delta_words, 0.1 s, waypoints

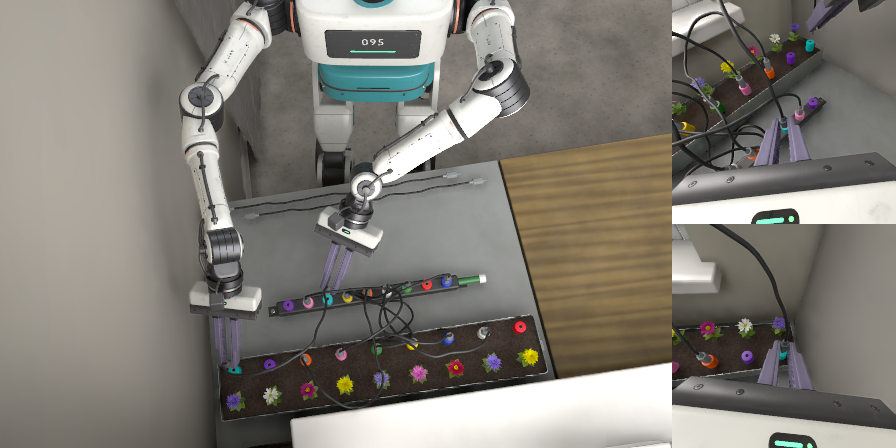R -291 1140 123, -9 71 -70, -99 0 12, 14. L -89 1183 283, -32 71 -63, -89 0 45, 14. Base. Camera 2081, -6 94 34, 100 6 0

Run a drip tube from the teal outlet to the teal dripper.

R down 14 near 5 tipaway 0 close 14 L left 3 down 11 near 7 tipright 1 close 14 B500500500
